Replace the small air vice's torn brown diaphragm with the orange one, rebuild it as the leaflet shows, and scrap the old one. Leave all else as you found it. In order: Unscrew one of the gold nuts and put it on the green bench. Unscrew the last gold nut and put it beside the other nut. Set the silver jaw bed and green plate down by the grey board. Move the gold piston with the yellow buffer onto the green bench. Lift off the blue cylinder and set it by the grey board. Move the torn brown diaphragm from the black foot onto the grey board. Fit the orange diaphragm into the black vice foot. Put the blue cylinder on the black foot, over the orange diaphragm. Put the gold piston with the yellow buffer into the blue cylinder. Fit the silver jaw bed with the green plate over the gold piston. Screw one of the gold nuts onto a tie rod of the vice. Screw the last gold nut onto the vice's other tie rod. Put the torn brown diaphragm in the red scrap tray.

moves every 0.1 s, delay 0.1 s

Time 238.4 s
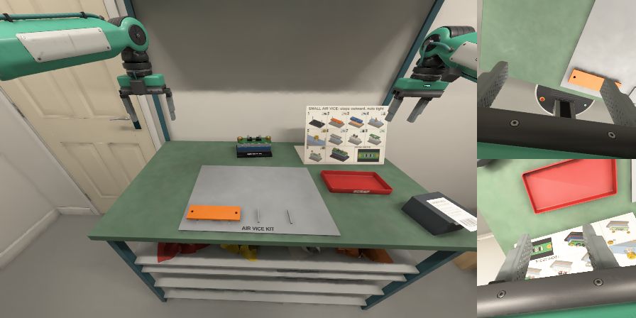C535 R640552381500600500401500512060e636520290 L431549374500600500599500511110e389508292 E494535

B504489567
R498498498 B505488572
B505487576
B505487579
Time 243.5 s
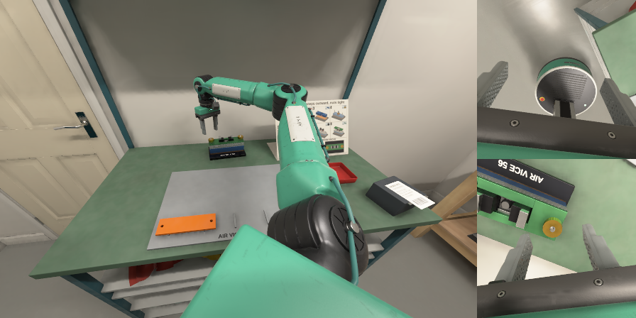C536 R464589431500600500429500430060e542538378 L342548263500600500552500585110e380508179 E442536

hold
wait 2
R499503505500500500485
R498509511500500500482
R498518509
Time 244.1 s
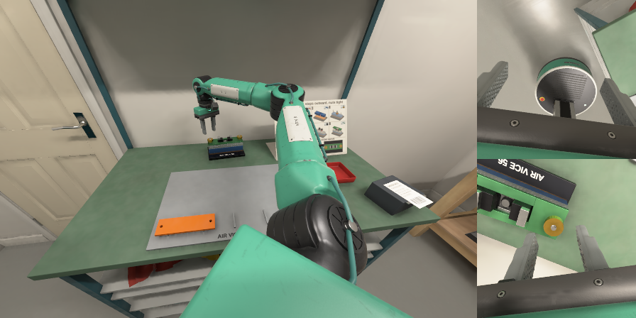C536 R464591434500600500429500430042e539538379 L342548263500600500552500585110e380508179 E442536

R499525504
R501523500
R501519498
R501514498
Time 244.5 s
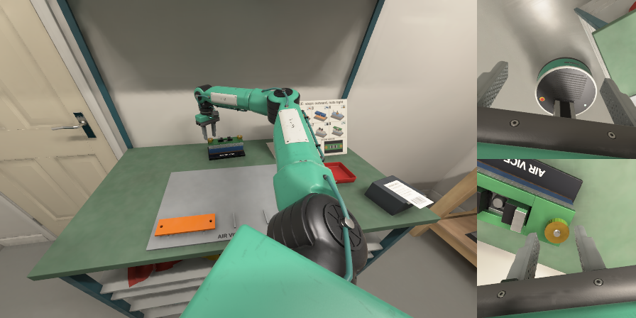C536 R463602435500600500429500430042e539542379 L342548263500600500552500585110e380508179 E442536

R500510499
R500505498
R500501498
hold
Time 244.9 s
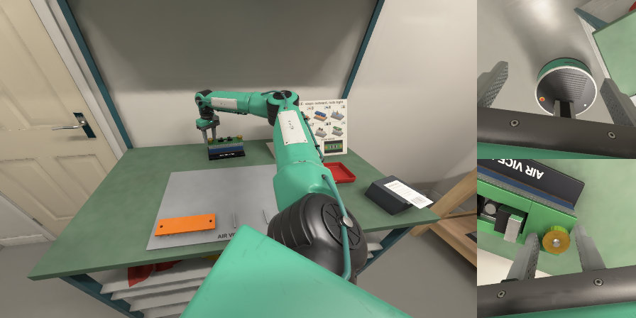C536 R463605435500600500429500430042e539543379 L342548263500600500552500585110e380508179 E442536

R501498499500500500460
R501498499500500500460
R500498499500500500471
hold
